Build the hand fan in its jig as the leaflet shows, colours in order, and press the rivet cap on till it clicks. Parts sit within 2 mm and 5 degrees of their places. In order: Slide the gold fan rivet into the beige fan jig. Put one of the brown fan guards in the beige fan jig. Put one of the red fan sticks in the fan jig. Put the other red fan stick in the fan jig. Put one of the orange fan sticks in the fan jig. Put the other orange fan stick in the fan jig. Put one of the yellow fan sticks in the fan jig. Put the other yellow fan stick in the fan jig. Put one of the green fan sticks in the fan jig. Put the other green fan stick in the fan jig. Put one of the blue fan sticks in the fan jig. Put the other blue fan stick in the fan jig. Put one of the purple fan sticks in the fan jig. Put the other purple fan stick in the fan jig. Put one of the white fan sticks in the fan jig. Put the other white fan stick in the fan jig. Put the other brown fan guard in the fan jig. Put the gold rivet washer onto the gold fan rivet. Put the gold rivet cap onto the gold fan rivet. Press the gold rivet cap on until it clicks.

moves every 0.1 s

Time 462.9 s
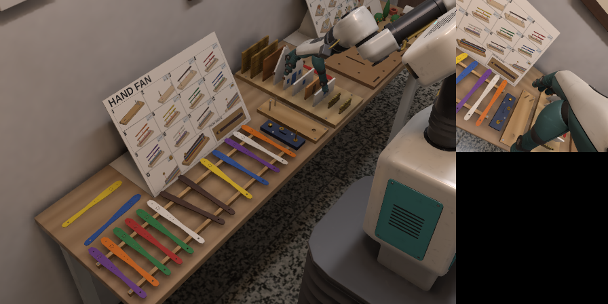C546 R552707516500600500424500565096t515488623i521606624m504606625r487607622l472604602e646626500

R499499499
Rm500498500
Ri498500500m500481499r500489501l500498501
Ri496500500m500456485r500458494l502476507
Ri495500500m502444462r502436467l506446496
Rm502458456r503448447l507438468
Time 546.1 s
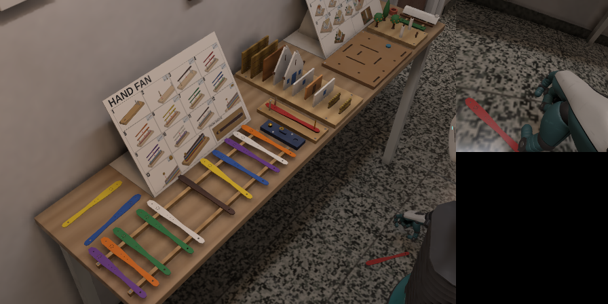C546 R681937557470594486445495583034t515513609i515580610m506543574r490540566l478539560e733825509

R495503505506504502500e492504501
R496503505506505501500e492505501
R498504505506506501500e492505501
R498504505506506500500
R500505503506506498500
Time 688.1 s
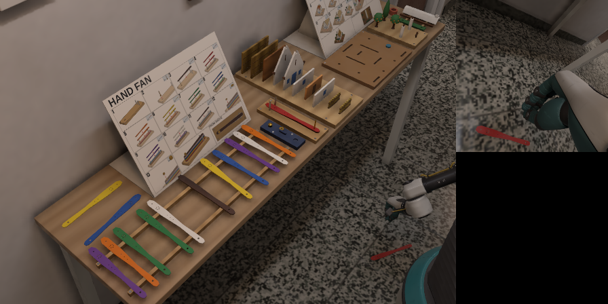C546 R661906553499600500479500598000t515541625i523551626m506551626r490541563l478540556e719795532

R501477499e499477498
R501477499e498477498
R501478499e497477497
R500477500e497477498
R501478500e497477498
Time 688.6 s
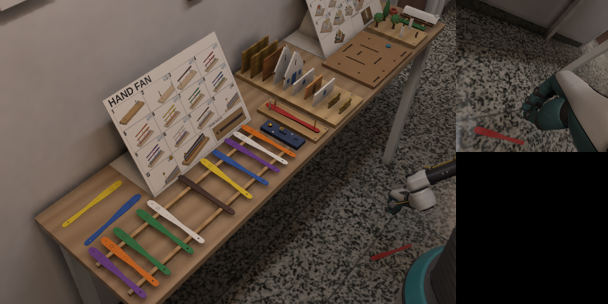C546 R661894553499600500479500598000t515541625i523551626m506551626r490541563l478540556e718783530

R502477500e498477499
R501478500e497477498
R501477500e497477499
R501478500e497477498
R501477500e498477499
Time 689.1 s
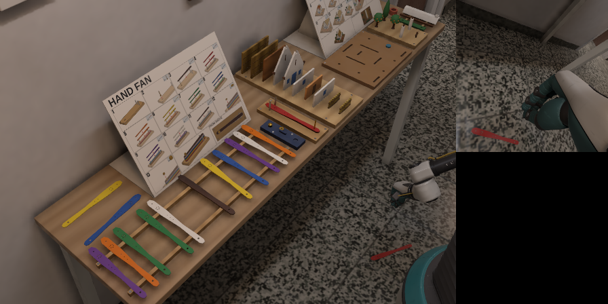C546 R662883553499600500479500598000t515541625i523551626m506551626r490541563l478540556e718770529

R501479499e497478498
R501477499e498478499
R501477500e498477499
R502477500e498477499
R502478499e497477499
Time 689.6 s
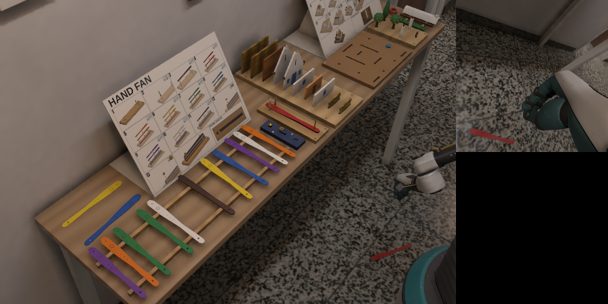C546 R662872553499600500479500598000t515541625i523551626m506551626r490541563l478540556e717759529

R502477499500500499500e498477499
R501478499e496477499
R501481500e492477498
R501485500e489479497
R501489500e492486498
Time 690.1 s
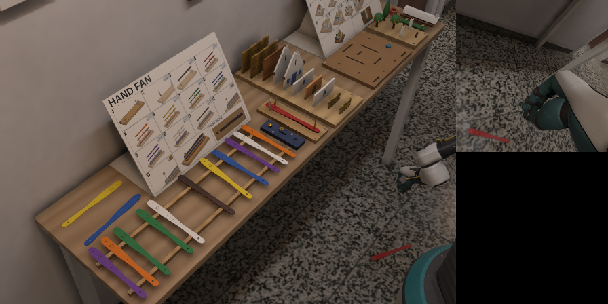C546 R663863553499600500479500598000t515541625i524551626m506551626r490541563l478540556e714747528

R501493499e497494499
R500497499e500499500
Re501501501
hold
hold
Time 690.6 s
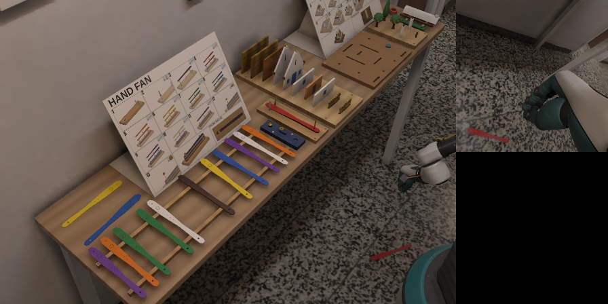C546 R663862553500600500479500598000t515541625i523551626m506551626r490541563l478540556e713745527

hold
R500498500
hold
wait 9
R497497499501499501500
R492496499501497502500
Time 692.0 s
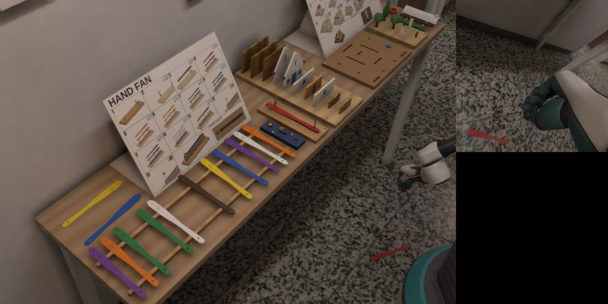C546 R663861553499600500478499598000t515541625i523551626m506551626r490541563l478540556e713745527

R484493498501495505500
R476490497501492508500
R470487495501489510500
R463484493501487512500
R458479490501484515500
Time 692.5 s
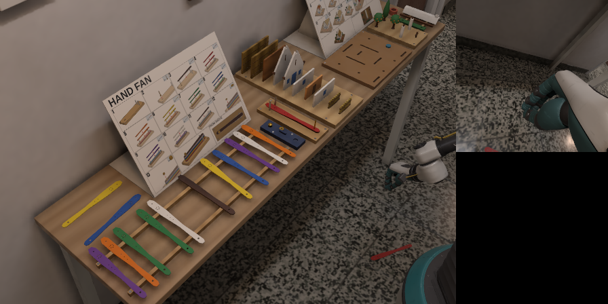C546 R647856551482598500462493592000t515541625i523551626m506551626r490541563l478540556e714745527

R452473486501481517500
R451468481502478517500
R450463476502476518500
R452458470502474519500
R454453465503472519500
